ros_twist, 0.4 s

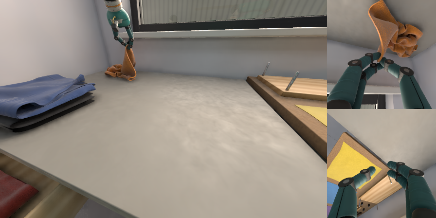R 431 -196 1015, 23 -1 -97, 71 69 16, 27, tips 0 -23 145, 12 21 147, -12 21 147. L 760 359 967, 53 13 -84, -22 98 1, 0, tips 0 3 145, 12 -8 148, -12 2 144. Base. Head 14 32. Camera 189 22 979, 83 21 -52, 25 -97 0

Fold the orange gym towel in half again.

right_twist: {linear: {x: 0.000, y: 0.000, z: 0.000}, angular: {x: 0.00, y: 0.00, z: 0.00}}
right_gripper: {position: 0.027}
right_thumb: {thumb_x: 0.000, thumb_y: 0.000, thumb_z: 0.000}
right_index: {index_x: 0.000, index_y: 0.000, index_z: 0.000}
right_middle: {middle_x: 0.000, middle_y: 0.000, middle_z: 0.000}
left_twist: {linear: {x: -0.041, y: -0.067, z: 0.118}, angular: {x: -0.04, y: 0.14, z: -0.14}}
left_gripper: {position: 0.000}
left_thumb: {thumb_x: 0.000, thumb_y: 0.000, thumb_z: 0.000}
left_index: {index_x: 0.000, index_y: 0.000, index_z: 0.000}
left_middle: {middle_x: 0.000, middle_y: 0.000, middle_z: 0.000}
cmd_vel: {linear: {x: 0.000, y: 0.000}, angular: {z: 0.000}}
head: {pan: 0.00, tilt: 0.00}
